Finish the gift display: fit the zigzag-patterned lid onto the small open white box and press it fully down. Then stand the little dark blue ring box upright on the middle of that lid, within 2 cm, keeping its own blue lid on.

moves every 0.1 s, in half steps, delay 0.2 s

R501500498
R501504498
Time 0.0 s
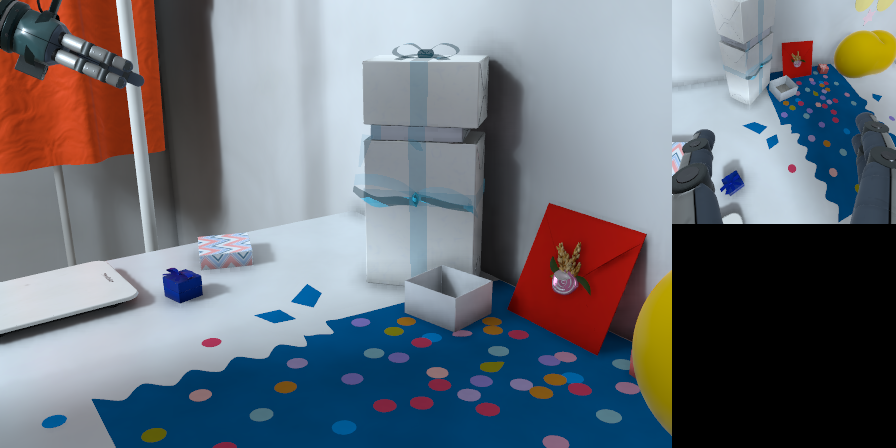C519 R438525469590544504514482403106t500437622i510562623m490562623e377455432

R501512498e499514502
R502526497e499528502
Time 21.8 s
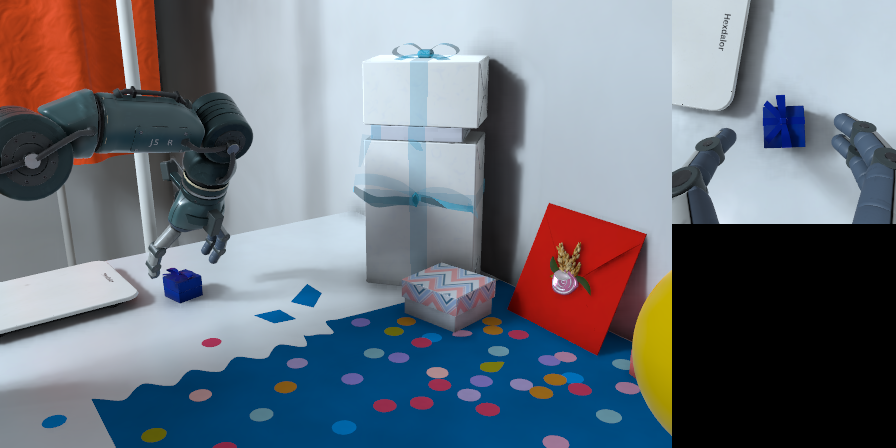C519 R444594490466588533570500571072t500456622i510543623m490543623e417541437

R496518502t500506500i500495500m500495500
R497510501t500508500i500496500m500496500
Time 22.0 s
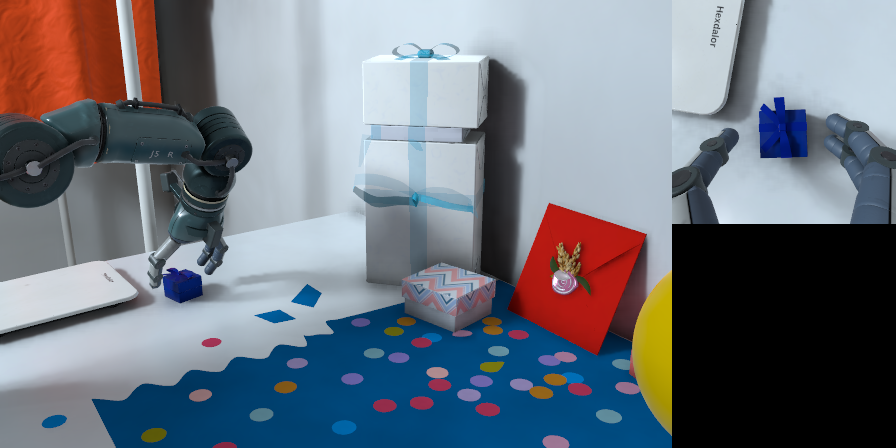C519 R444597491465588534570500571064t500457623i510536623m490536623e417543438

Rt500501500i500499500m500499500
Rt500501500i500495500m500495500
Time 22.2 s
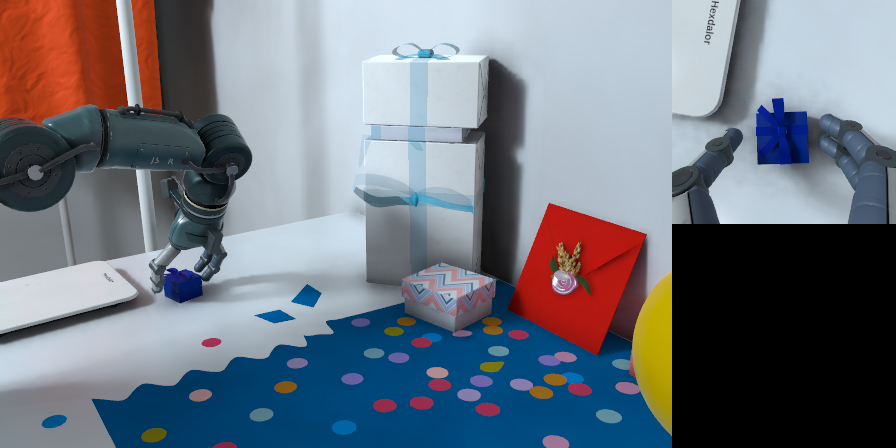C519 R444599491465588534570500571058t500461623i510534623m490534623e417544438

Ri500498500m500498500
Rt500504500i500499500m500499500
hold
Rt500504500i500495500m500495500
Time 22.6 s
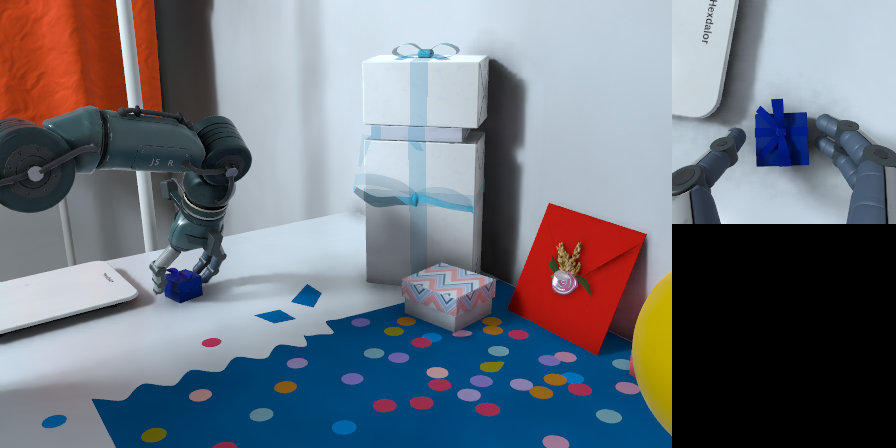C519 R444599491466588534570500571054t500462623i510531623m490531623e417544438

R499496497t500505500
Rt500505500i500495500m500495500
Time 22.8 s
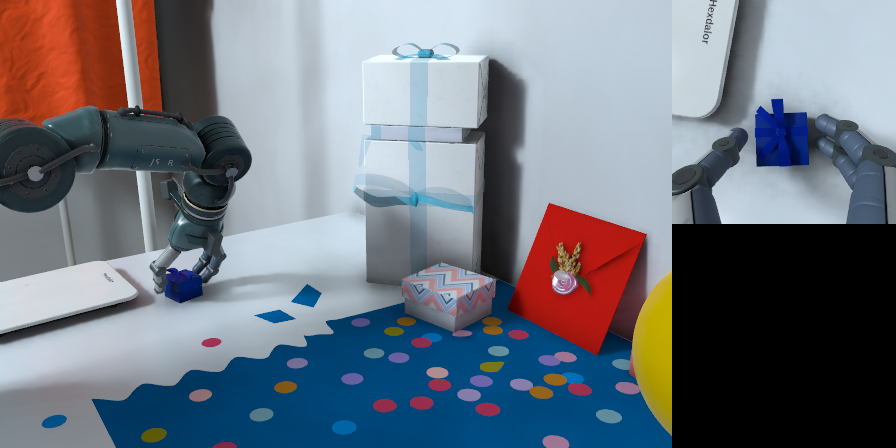C519 R444599491466588534570500571051t500465623i510531623m490531623e417544438

Rt500505500i500495500m500495500
Rt500505500i500495500m500495500
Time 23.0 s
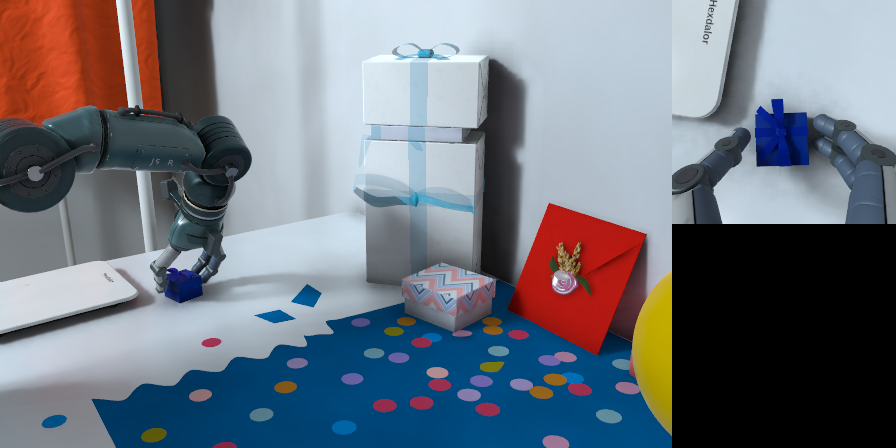C519 R444598491466588534570500571046t500467623i510528623m490528623e417544438

Rt500505500i500495500m500495500
Rt500506500i500495500m500495500
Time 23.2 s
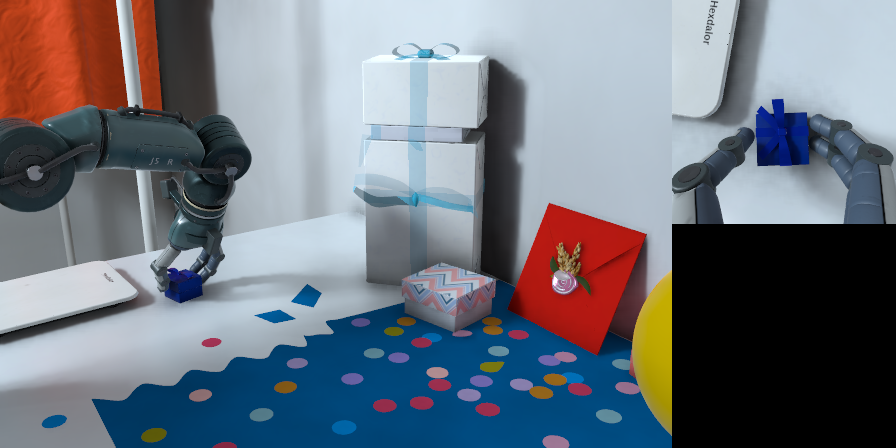C519 R444598491466588534570500571040t500470623i510525623m490525623e417544438

Rt500502500i500499500m500499500
Rt500505499i500496499m500496499
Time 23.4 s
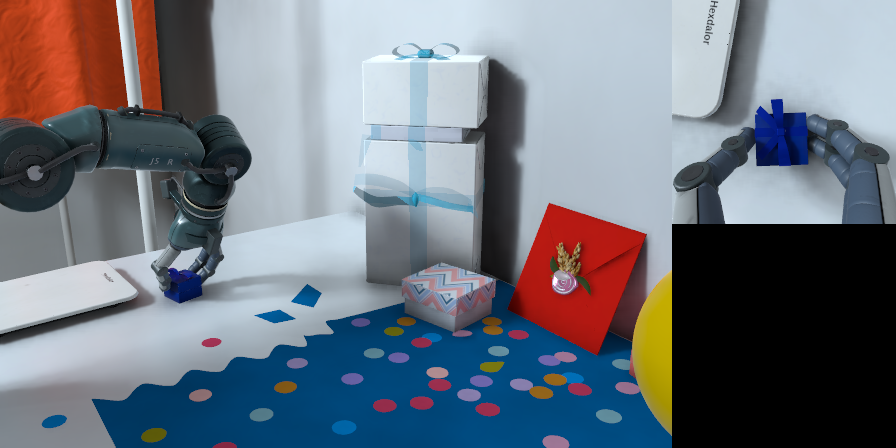C519 R444598491466588534570500571036t500472623i510523624m490523624e417544438

Rt500507498i500495498m500495498
R501488498t500508498i500494498m500494498
R501468498
R510446495500506500500e501480498
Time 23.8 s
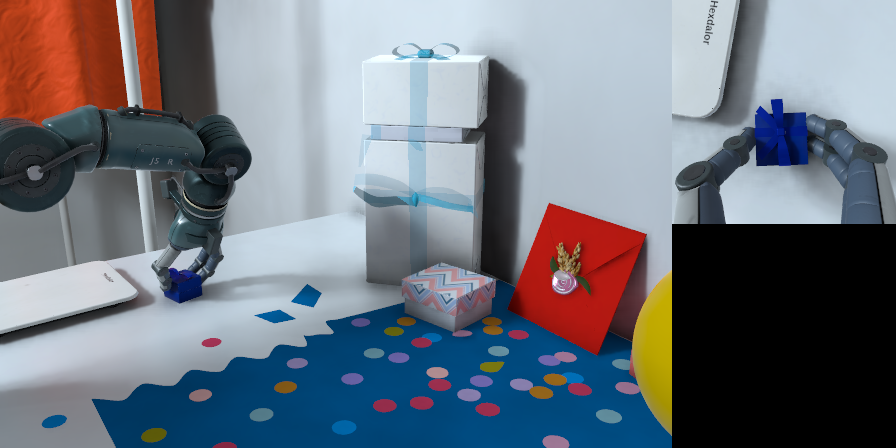C519 R444598491465588534570500571035t500473623i510523623m490523623e417543438

R527428491500516500500e511472493
R547432484500526500500
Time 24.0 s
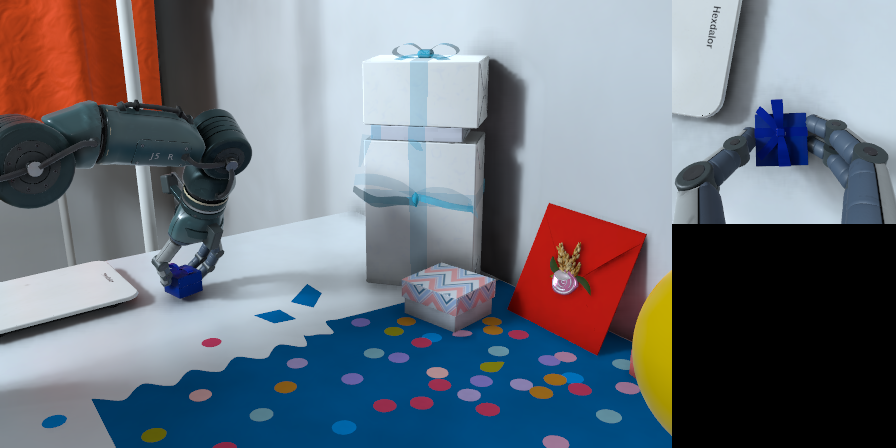C519 R444594491466588534571500571035t500473623i510522623m490522623e417541437

R559452480500532500500
R566474480500536500500
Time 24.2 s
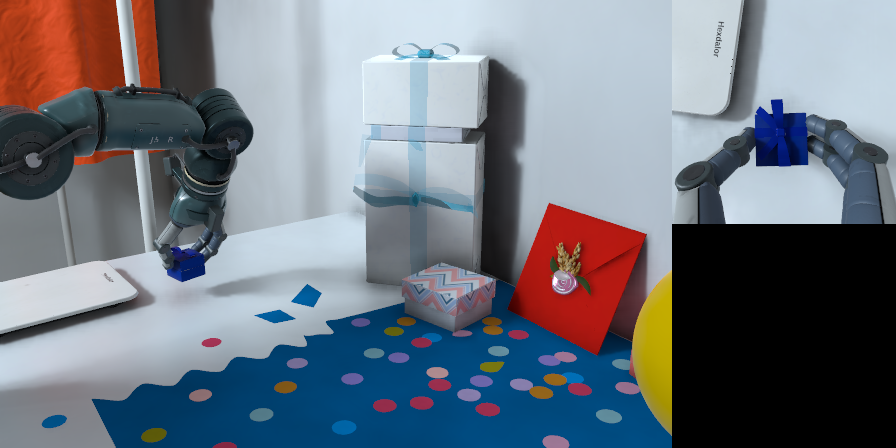C519 R448586490469588536576500565035t500473623i510522623m490522623e419537436

R569486479500538500500
R569492479500538500500
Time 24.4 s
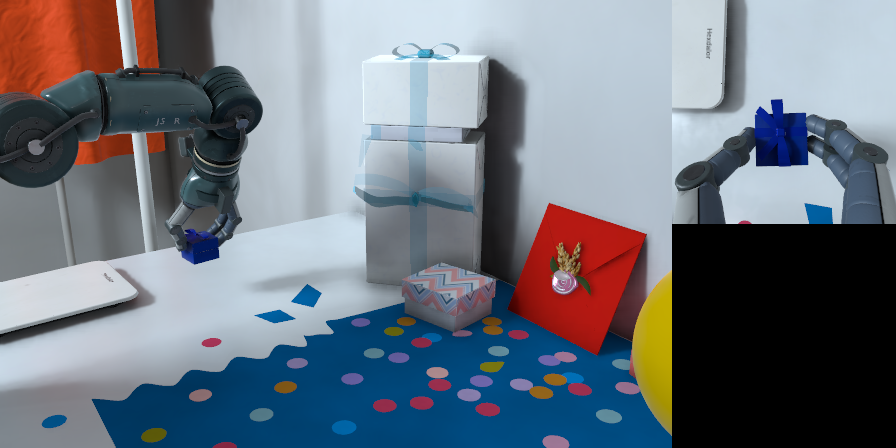C519 R455582488473588540583500555035t500473623i510522623m490522623e422535435

R566494480500538500500
R566494480500538500500
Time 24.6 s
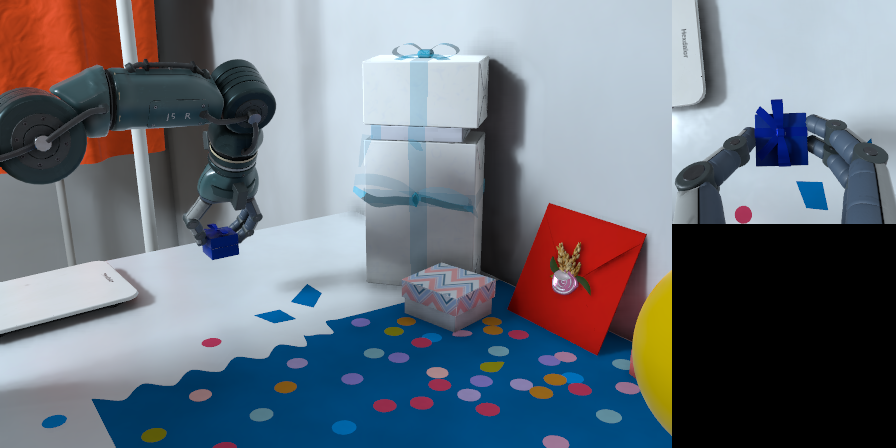C519 R463581486479588543590500543035t500473623i510522623m490522623e425535433

R569494479501538498500
R569494479501536498500e530504493
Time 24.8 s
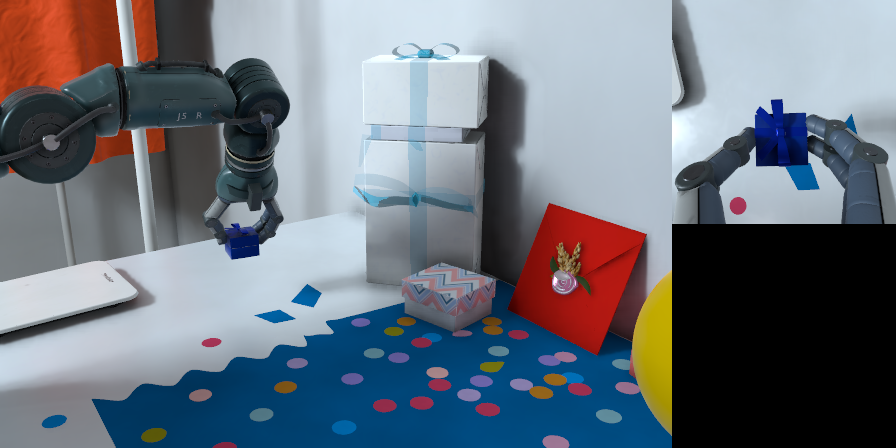C519 R470580484485588546596501529035t500473623i510522623m490522623e428534432

R566494480500536500500e529506494
R566494480500538500500
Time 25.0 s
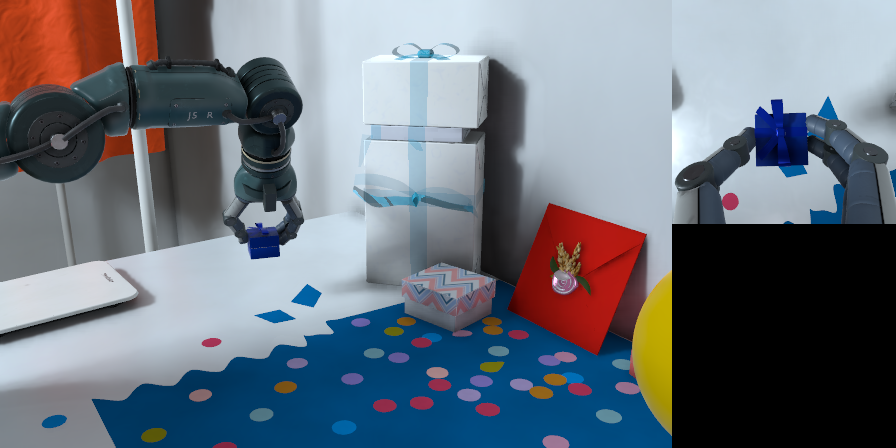C519 R478580482492588547599500516035t500473623i510522623m490522623e431535431

R569494479501538498500
R569494479501538498500
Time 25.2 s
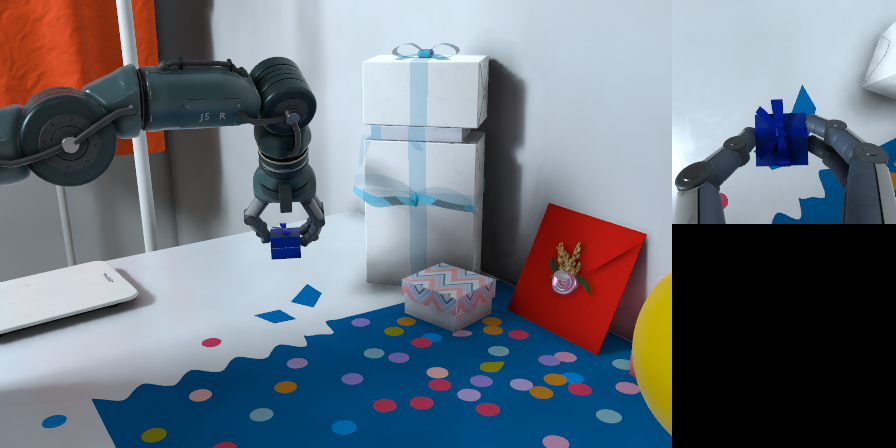C519 R485580480498588548600501502035t500473623i510522623m490522623e435535430

R568494481500538500500
R566494480500538500500
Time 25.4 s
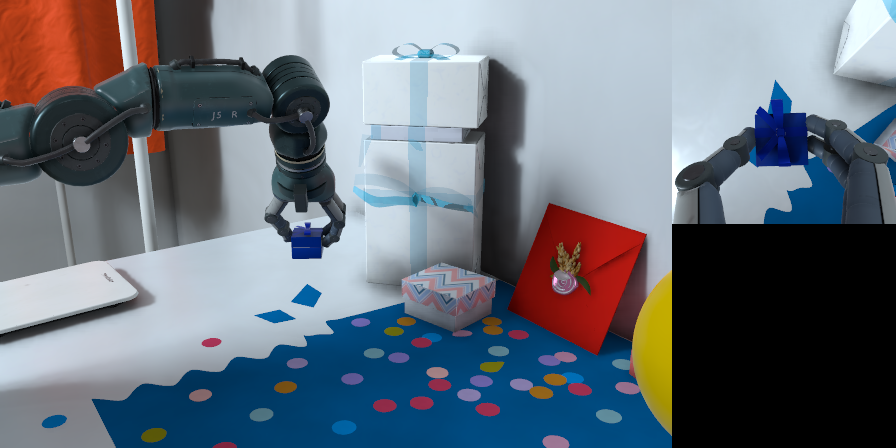C519 R493579478505588548599500488035t500473623i510522623m490522623e438535430

R568494481501538498500
R569496479501538498500
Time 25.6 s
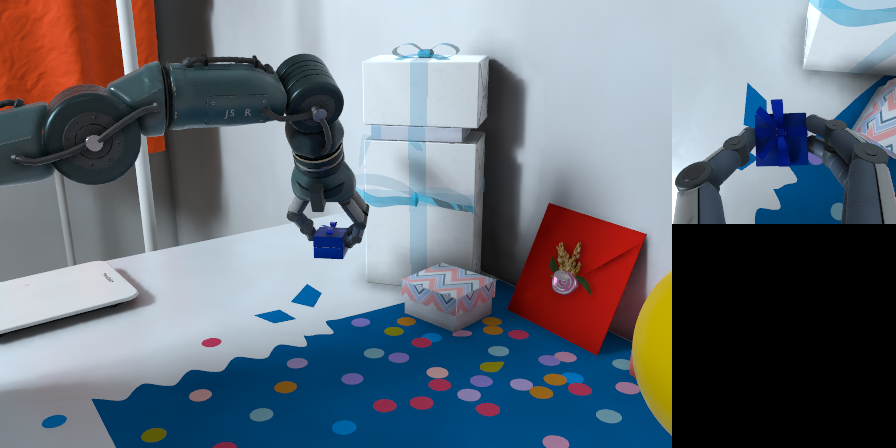C519 R501579477512588546597501474035t500473623i510522623m490522623e442534429

R571496480500536500500
R576498479500536500500
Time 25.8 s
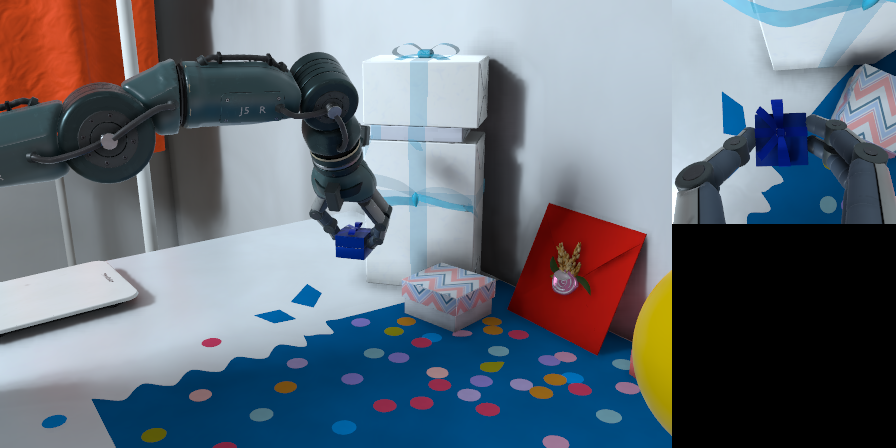C519 R509578475519588544592500460035t500473623i510522623m490522623e445534429

R583502476500536500500
R577508477501528498500
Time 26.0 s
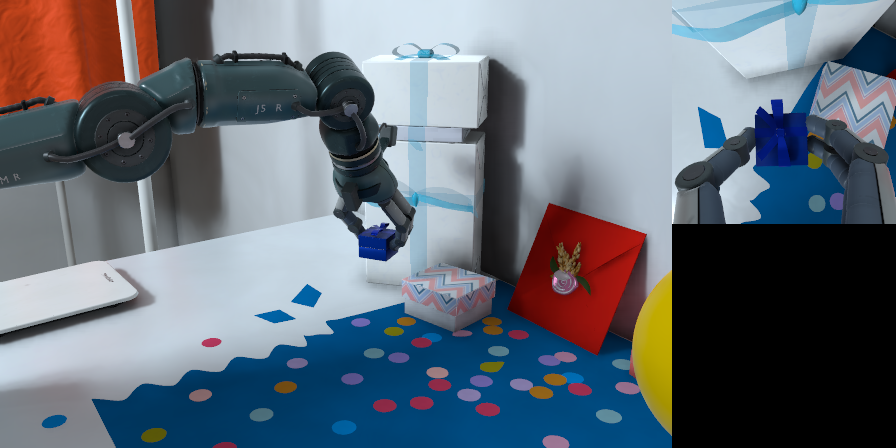C519 R517578473524588541586501448035t500473623i510522623m490522623e451534428

R561512481501516498500
R535510489
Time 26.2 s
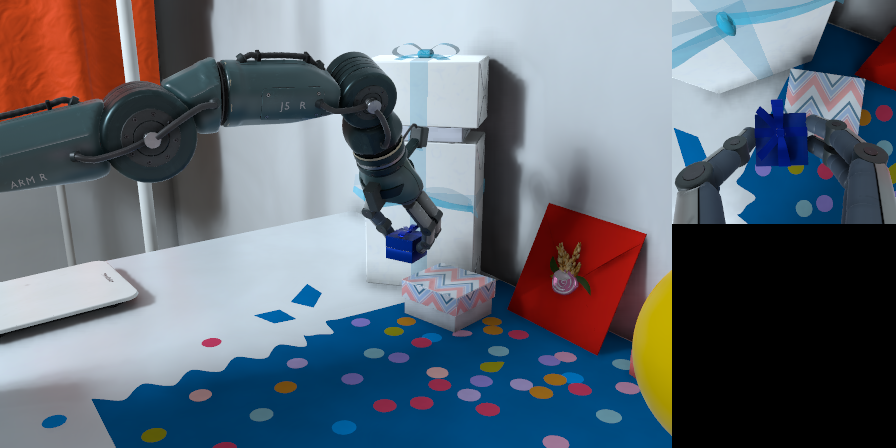C519 R526579470529588537578501438035t500473623i510522623m490522623e458534427

R515504495501502498500
hold
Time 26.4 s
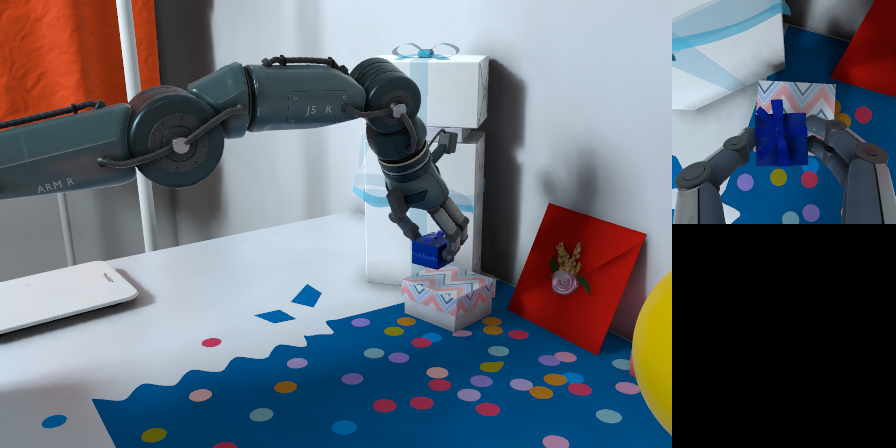C519 R532580469531588536575501434035t500473623i510522623m490522623e462535425

hold
R498498496
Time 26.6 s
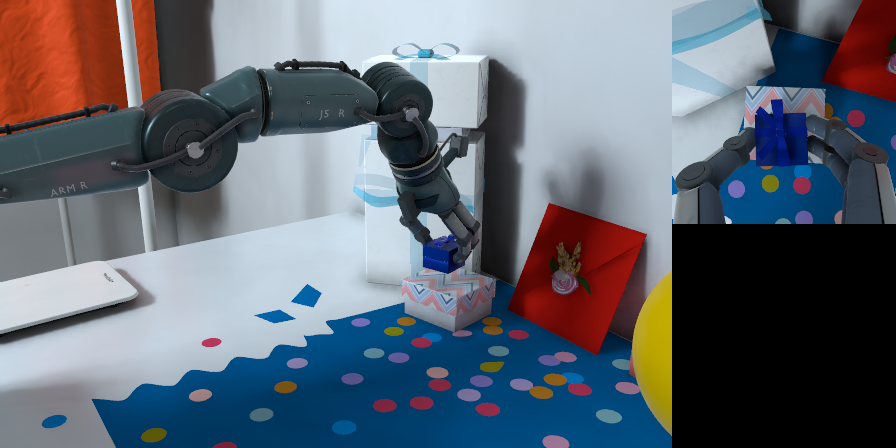C519 R533581469531588536575500434035t500473623i510522623m490522623e462536425

hold
R499502497
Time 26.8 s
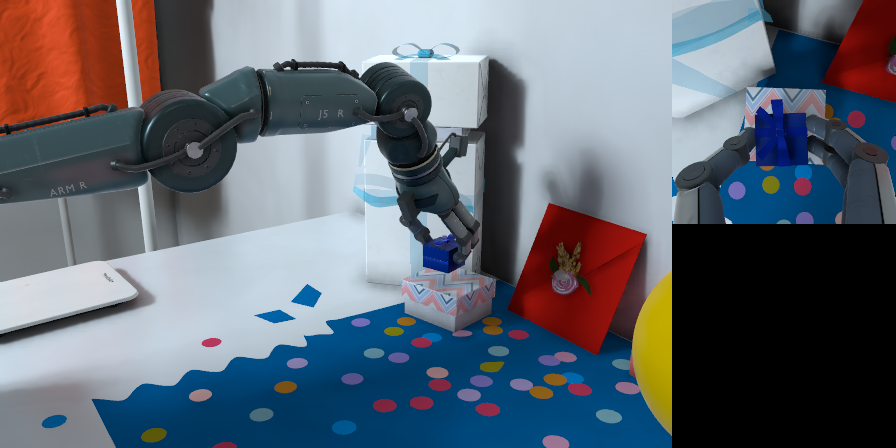C519 R533581469532588536575500434035t500473623i510522623m490522623e462536425

R500508500
R503514502
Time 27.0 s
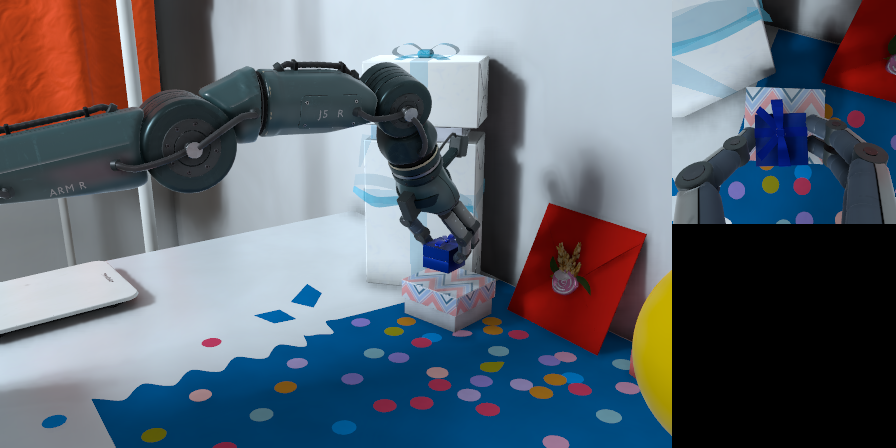C519 R533581469532588536575500434035t500473623i510522623m490522623e462536425

R505520503
R505518503
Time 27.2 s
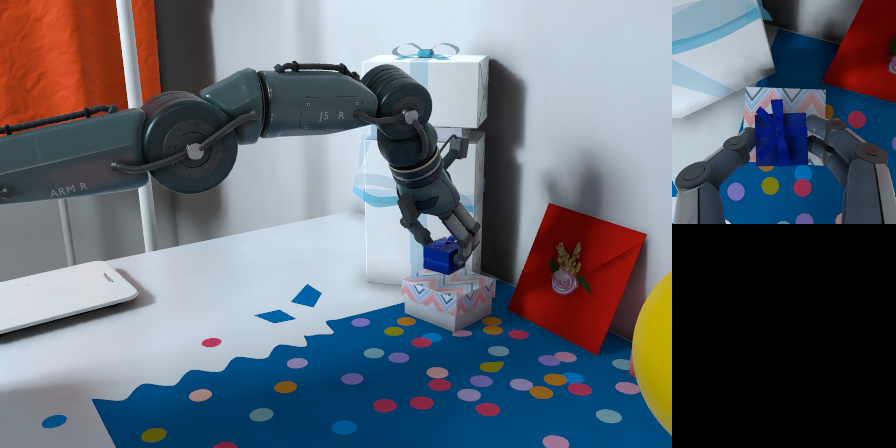C519 R533582469532588536575500434035t500473623i510522623m490522623e463537425

R503512502
R501506498
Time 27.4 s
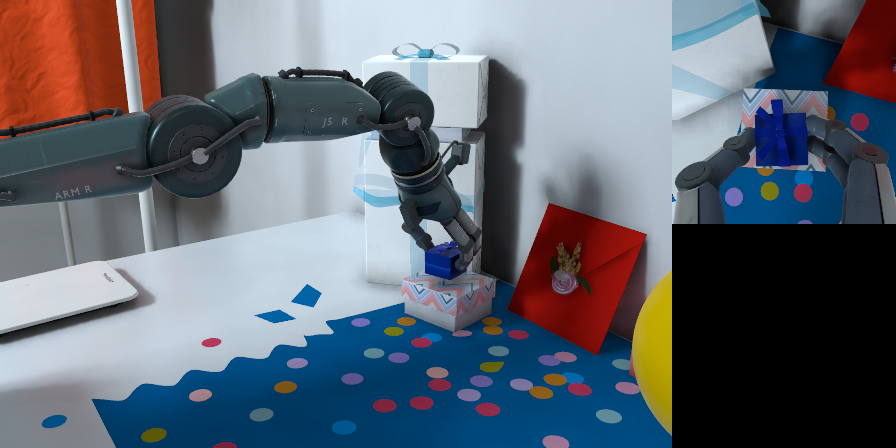C519 R534585470532588536575500434035t500473623i510522623m490522623e464538425

R499502497
hold
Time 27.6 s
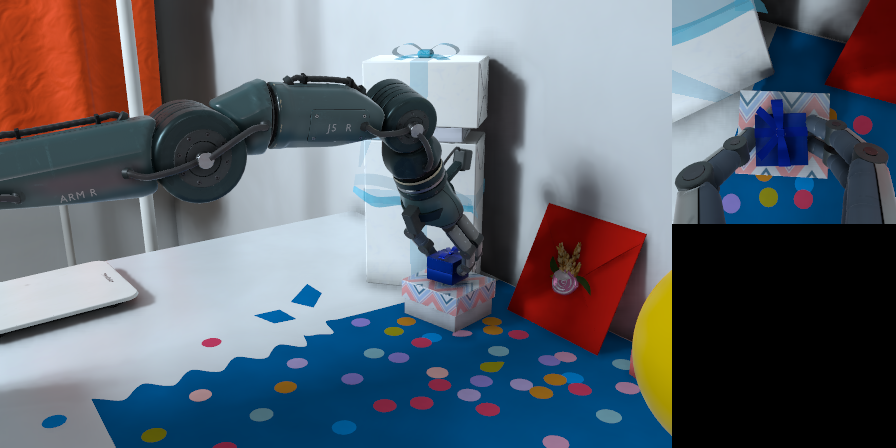C519 R535586470531588536575500434035t500473623i510522623m490522623e464539425

hold
hold
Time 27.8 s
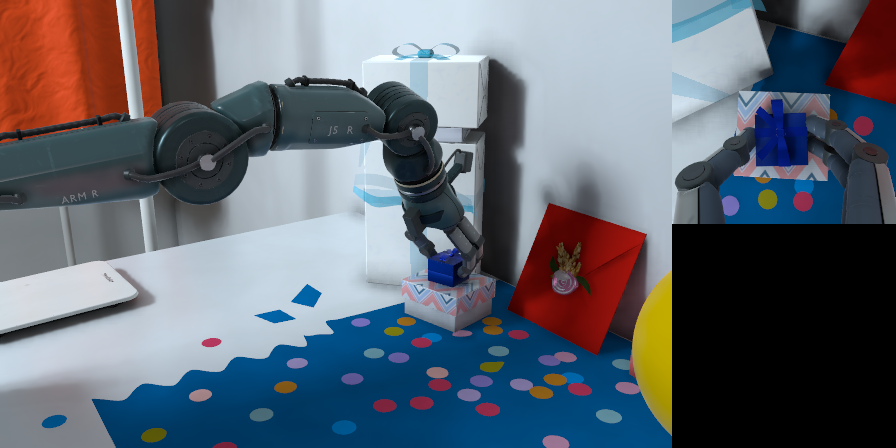C519 R535586470532588536575500434035t500473623i510522623m490522623e464539425

hold
hold
R496498495
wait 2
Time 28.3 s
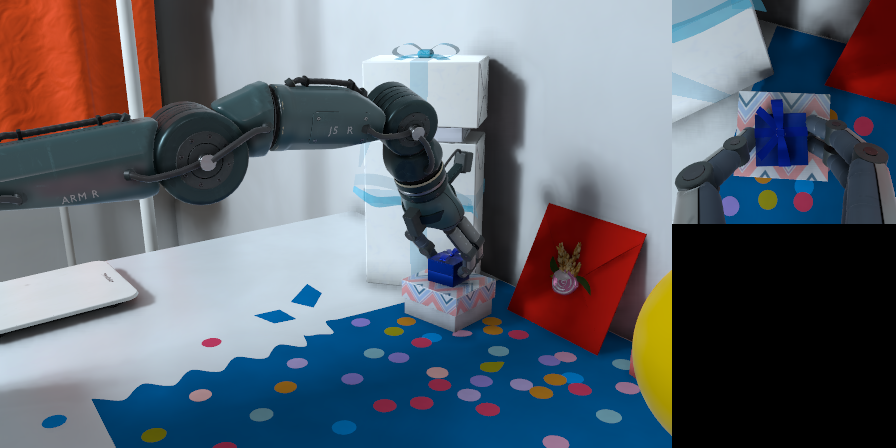C519 R535586470532588536575500434035t500473623i510522623m490522623e464539425

hold
R499496497t500506499i500496500m500496500
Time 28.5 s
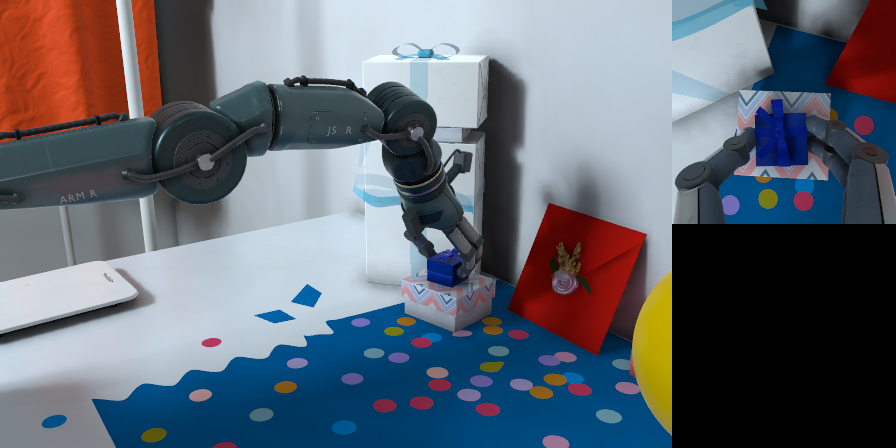C519 R534586470532588536575500434035t500473623i510522623m490522623e464539425

Rt500502500i500499500m500499500
R498496496t500499500i500501500m500501500
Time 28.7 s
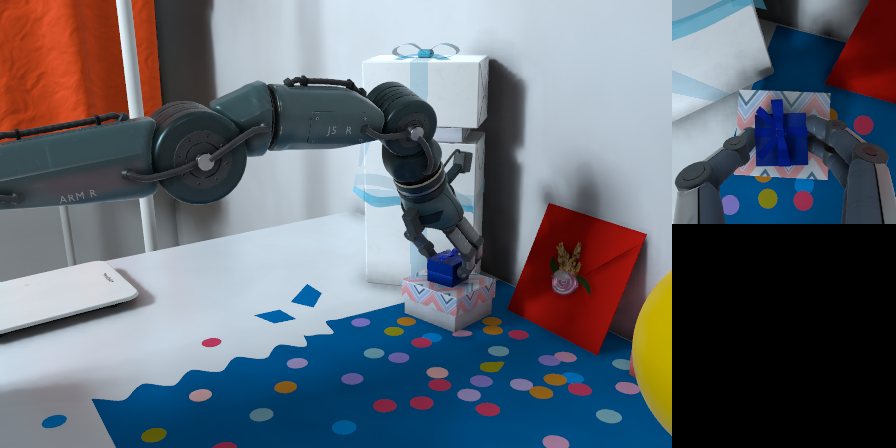C519 R534586470532588536575500434035t500473623i510523623m490523623e464538425

R496496495t500498500i500502500m500502500
R496494495t500496500i500503500m500503500
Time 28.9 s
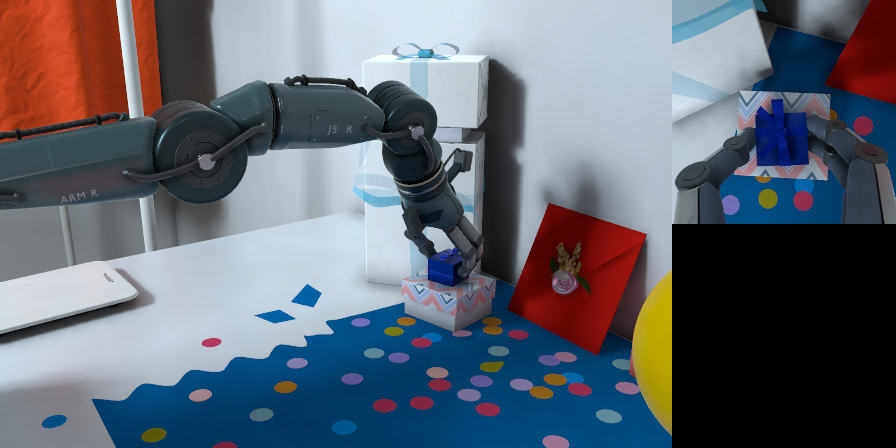C519 R534586470532588536575500434036t500472623i510523623m490523623e464538425

R497492498t500496500i500504500m500504500
R495484492t500489500i500513500m500513500
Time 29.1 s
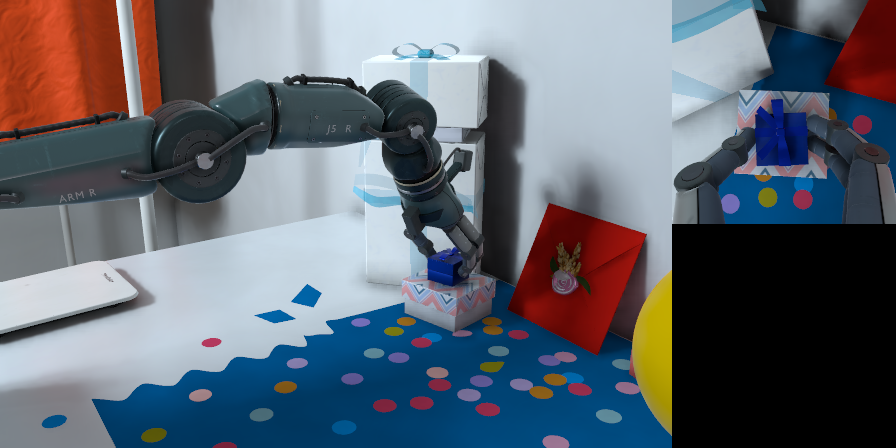C519 R534585470532588536575500434039t500471623i510525623m490525623e464538425

R489470487t500482500i500520500m500520500e492492502
R480450479t500478500i500526500m500526500
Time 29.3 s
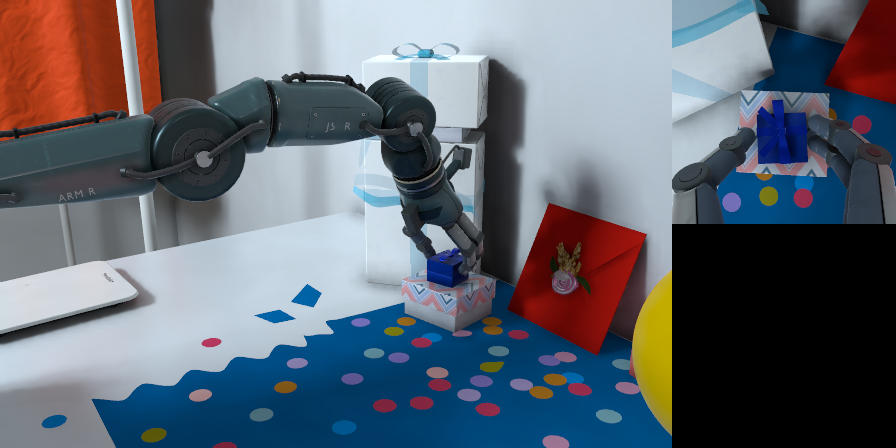C519 R534584470532588536575500434046t500467623i510528624m490528624e463537425

R472436469t500483499
R465434462
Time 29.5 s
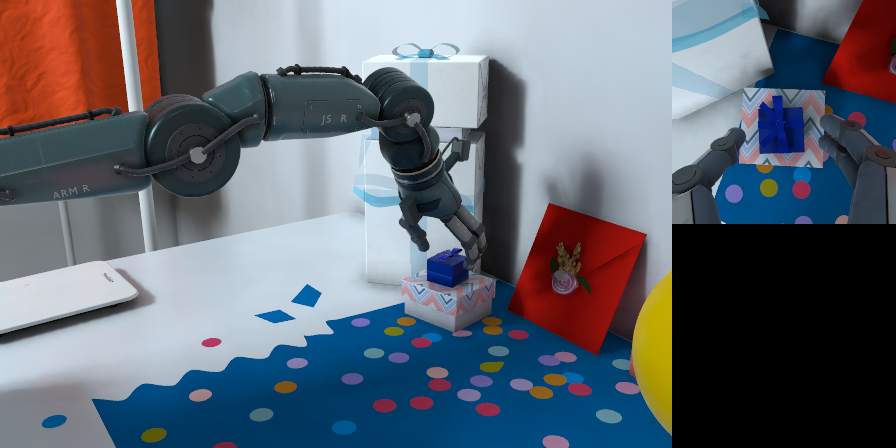C519 R532579468532588536575500434073t500454623i510543624m490543624e461535425

R464438459
R473454464
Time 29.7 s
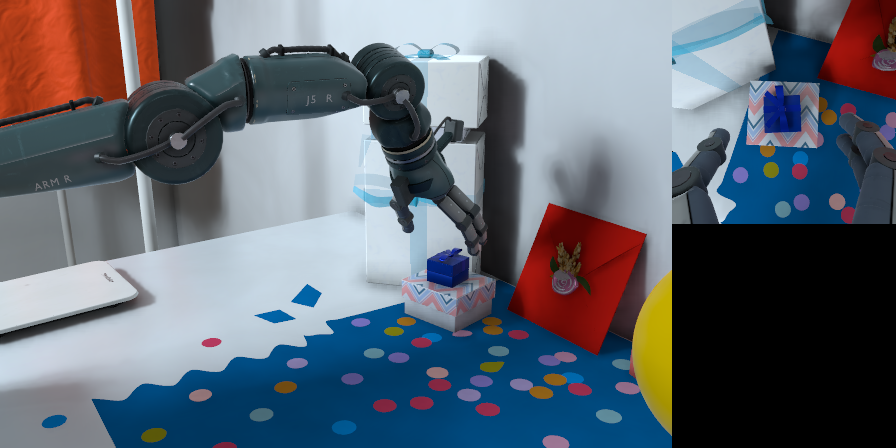C519 R529572464532587537575500434092t500446622i510553624m490553624e457531424

R481470474
R489486487
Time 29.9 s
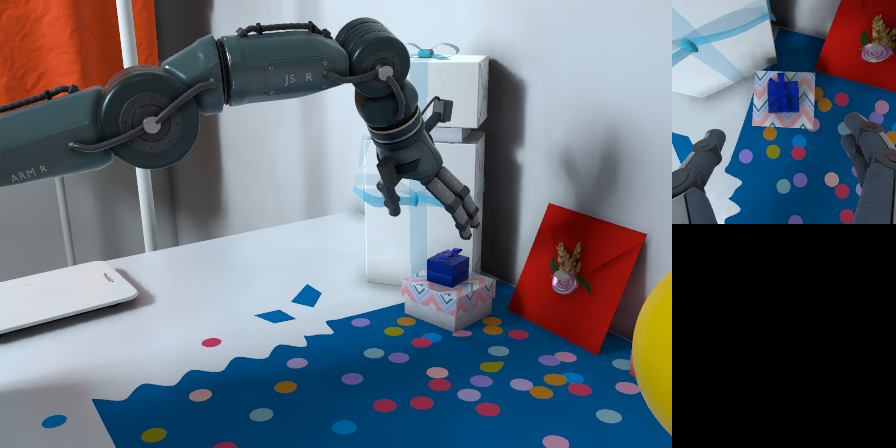C519 R526566460532587537575500434094t500445622i510554624m490554624e454528423

hold
hold
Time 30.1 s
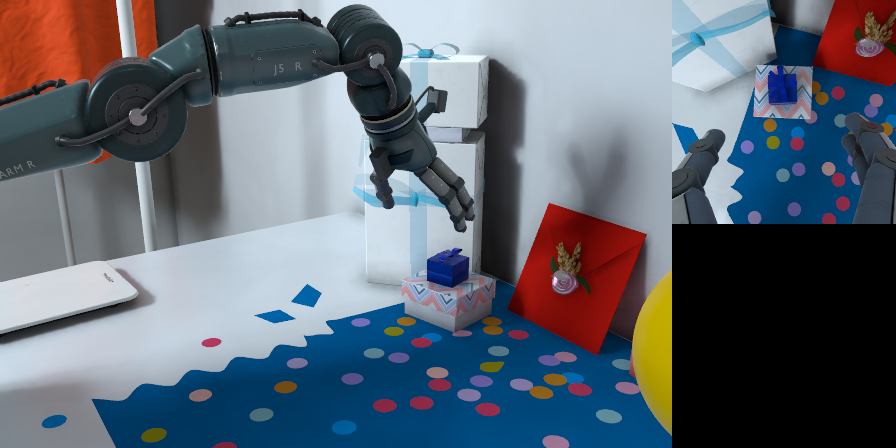C519 R524565459532588537575500434094t500445622i510554624m490554624e452527423

hold
hold
